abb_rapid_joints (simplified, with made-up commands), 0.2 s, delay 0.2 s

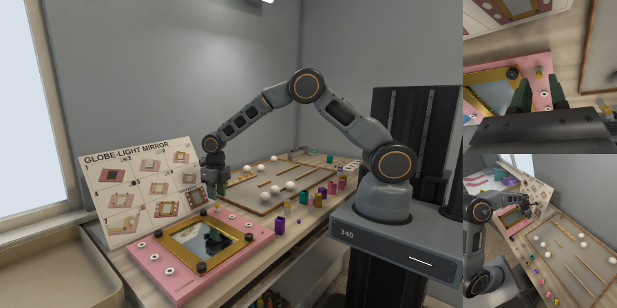R joints 60 42 86 0 53 30, 327 -451 91, 1 0 -100, -100 0 -1, 32. Torso joints 499. Base. Camera 847 174 450, -67 -70 -25, -72 70 -3
MoveAbsJ [59.5,41.5,85.6,0.5,52.7,30.3], v10, fine, tool0;
g_MoveTo 32.2;
Set_torso [498.5];
Set_base [0.0,0.0,0.0];

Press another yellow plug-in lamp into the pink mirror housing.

MoveAbsJ [67.6,37.0,84.2,0.4,58.8,22.3], v300, fine, tool0;
